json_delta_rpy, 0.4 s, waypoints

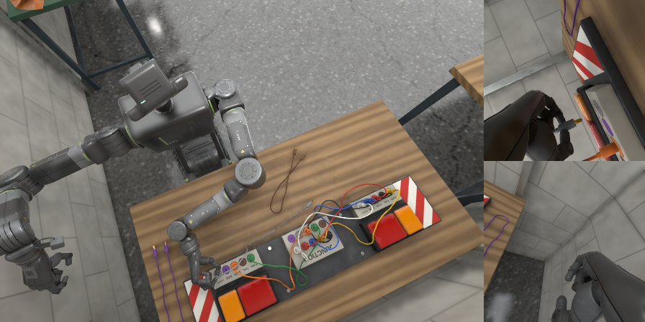R 423 -469 1042, 0 0 -100, 92 -38 0, 15, tips 17 26 107, 17 68 108, 6 43 74, -10 40 66, -22 39 59. L 646 -66 936, 69 66 -29, -69 72 0, 1, tips 17 -35 106, 19 -58 107, 6 -46 63, -10 -44 55, -22 -42 51. Base. Camera 553 94 1781, -30 10 -95, 41 91 -4

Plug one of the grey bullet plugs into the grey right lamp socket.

{"right": {"position": {"x": -0.3, "y": -0.1, "z": 0.1}, "rotation": {"roll": -0.1, "pitch": -0.1, "yaw": 0.0}, "thumb": {"thumb_x": 0.1, "thumb_y": -0.7, "thumb_z": 0.1}, "index": {"index_x": -0.1, "index_y": 0.0, "index_z": 0.0}, "middle": {"middle_x": 0.0, "middle_y": 0.0, "middle_z": -0.1}, "ring": {"ring_x": -0.1, "ring_y": 0.0, "ring_z": -0.3}, "little": {"little_x": 0.4, "little_y": -0.1, "little_z": -0.8}}, "left": {"position": {"x": -0.9, "y": -0.4, "z": -7.3}, "rotation": {"roll": 0.1, "pitch": 0.0, "yaw": -0.1}, "grip": 0.00, "thumb": {"thumb_x": 1.2, "thumb_y": -11.0, "thumb_z": -5.1}, "index": {"index_x": 3.0, "index_y": 13.0, "index_z": -9.0}, "middle": {"middle_x": 0.0, "middle_y": 0.0, "middle_z": 0.1}, "ring": {"ring_x": -0.2, "ring_y": -0.1, "ring_z": -0.6}, "little": {"little_x": 0.5, "little_y": 0.0, "little_z": 0.1}}, "base": {"forward": 0.0, "left": 0.1, "turn_left": 0.0}}
